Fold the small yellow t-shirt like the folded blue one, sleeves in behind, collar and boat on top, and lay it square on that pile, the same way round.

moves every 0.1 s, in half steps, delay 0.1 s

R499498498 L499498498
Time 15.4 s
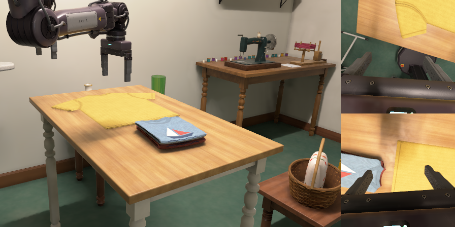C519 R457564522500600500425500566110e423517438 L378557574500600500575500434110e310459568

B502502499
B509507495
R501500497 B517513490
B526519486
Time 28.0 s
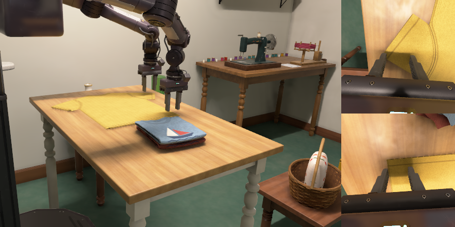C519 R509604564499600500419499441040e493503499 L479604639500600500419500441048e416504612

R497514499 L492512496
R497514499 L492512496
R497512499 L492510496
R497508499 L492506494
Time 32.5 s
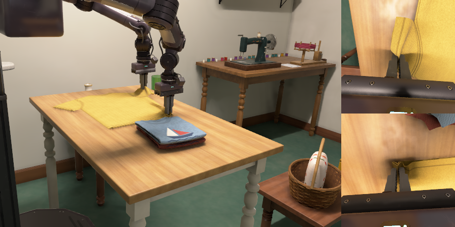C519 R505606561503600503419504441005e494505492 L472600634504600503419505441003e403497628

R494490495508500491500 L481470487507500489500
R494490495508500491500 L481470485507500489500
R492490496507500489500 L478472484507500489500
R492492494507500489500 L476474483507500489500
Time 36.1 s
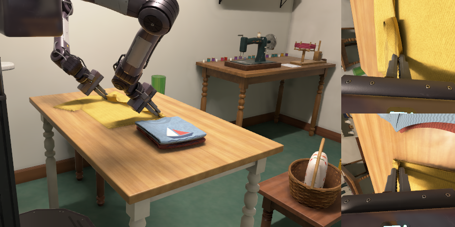C519 R494605553557571542443571459004e494506470 L433605605557571542443571459003e373509640

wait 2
R497498499 L497498497
hold
R497498497
L497498499
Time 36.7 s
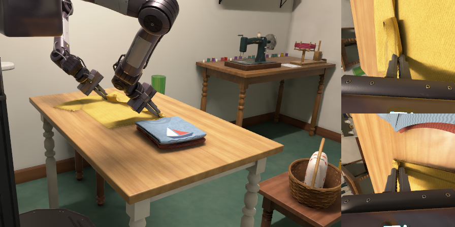C519 R494605553557571542443571458004e494506470 L433605605557571542443571458003e373509640

hold
hold
hold
R495498497 L500498500
R492498494e497506490 L503498503e481510500
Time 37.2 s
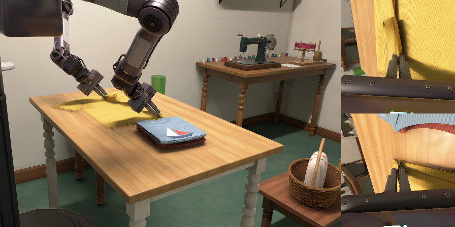C519 R494605553557571542443571458004e494506470 L433605605557571542443571458003e373509640

R492498494e494510487 L503500503e475514502
R492500494500500500507e494508489 L503500503500498500510e480510502
R494500495 L503498503500500500509e487506500
Le494504500
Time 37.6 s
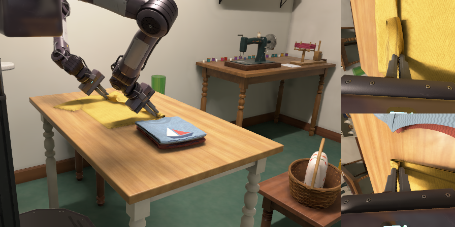C519 R492605552557571541443571458004e493508468 L434605606557571542443571458003e369510640

hold
hold
hold
hold
hold
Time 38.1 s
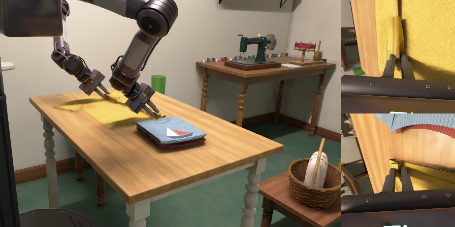C519 R492605552557571541443571458011e493508468 L434605606557571542443571458012e369510640

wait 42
R497498499500500500508 L497498499500500500508
R500496500 L500496500e489506499
R503492501500500500516 L503494501499500498516e483508499
R503492503 L501492502e481506500
R503492503 L503492501e484504501
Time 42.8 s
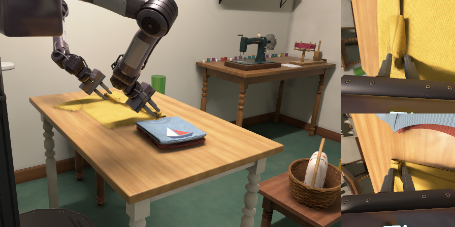C519 R493604552557571541443571458023e493508468 L435604606557570542443571458028e367511640

R505494503 L503494501e481508500
R503492501 L503492501e479508500
R494494495 L494494495e489508497
R486498490 L486498490e497508497
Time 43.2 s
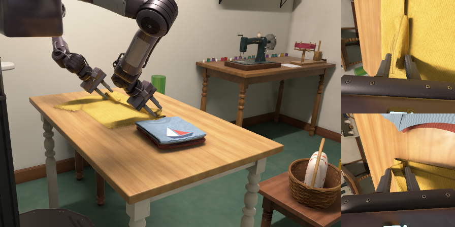C519 R493603553557571542443571458027e493507467 L435603607557570542443571458028e363512640

R483498486 L481498487e503510495
R481498485e497506490 L481496485e503510495
R478496484501500502500e493508483 L478496484501500502500e499508498
R478494484499500503500e494506481 L476496483499500504500e491508497
